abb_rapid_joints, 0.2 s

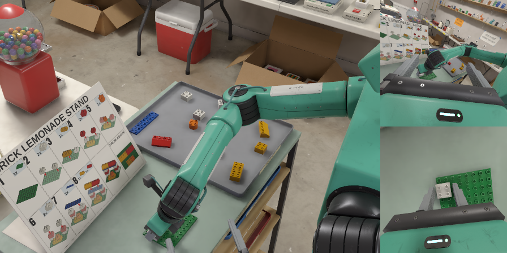R joints 74 -7 -92 85 -130 92 99, 533 182 27, 40 -4 -92, -11 -99 0, 41. L joints -23 37 63 144 -57 67 -17, 326 341 327, 63 -77 -7, -75 -63 21, 110. Torso joints 585. Camera 118 803 1029, 34 -68 -65, -89 -46 1
T_ROB_R: MoveAbsJ [73.7,-7.1,-92.3,85.3,-129.6,92.2,99.3], vmax, fine, tool0;
T_ROB_R: g_MoveTo 40.9;
T_ROB_L: MoveAbsJ [-23.1,36.9,63.5,143.8,-56.7,67.4,-16.7], vmax, fine, tool0;
T_ROB_L: g_MoveTo 110.0;
Set_torso [585.2];

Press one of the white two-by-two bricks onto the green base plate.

T_ROB_R: MoveAbsJ [73.9,-7.0,-92.1,85.7,-129.6,92.4,99.5], vmax, fine, tool0;
T_ROB_R: g_MoveTo 44.3;
T_ROB_L: MoveAbsJ [-23.1,37.0,63.8,143.9,-56.6,67.3,-16.4], vmax, fine, tool0;
